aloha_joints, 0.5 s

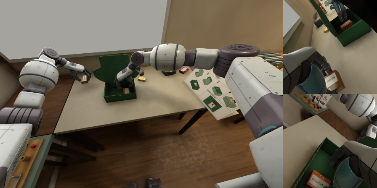R joints 102 34 -97 93 103 -45 -41, 710 21 92, 9 0 -100, 1 100 0, 59, tips 21 18 153, 30 97 155, 6 98 154. L joints 75 30 -25 52 74 -91 -81, 869 363 82, 8 2 -100, -16 99 1, 48, tips 21 -23 153, 30 -91 155, 6 -91 154. Torso joints 503. Base. Head -10 50. Camera 176 -14 617, 63 -11 -77, -17 -98 0
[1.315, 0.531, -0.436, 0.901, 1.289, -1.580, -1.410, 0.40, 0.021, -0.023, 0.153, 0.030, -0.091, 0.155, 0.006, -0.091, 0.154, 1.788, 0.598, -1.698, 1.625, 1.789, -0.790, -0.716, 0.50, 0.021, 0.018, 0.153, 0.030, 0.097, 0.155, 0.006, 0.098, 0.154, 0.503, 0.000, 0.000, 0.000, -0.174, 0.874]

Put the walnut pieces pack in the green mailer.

[1.138, 0.675, -0.344, 1.406, 1.405, -1.705, -1.144, 0.28, 0.022, -0.030, 0.152, 0.030, -0.087, 0.154, 0.006, -0.088, 0.154, 1.956, 0.619, -1.619, 1.671, 1.895, -0.948, -0.643, 0.50, 0.021, 0.017, 0.153, 0.030, 0.098, 0.155, 0.006, 0.097, 0.154, 0.503, 0.000, 0.000, 0.000, -0.174, 0.874]
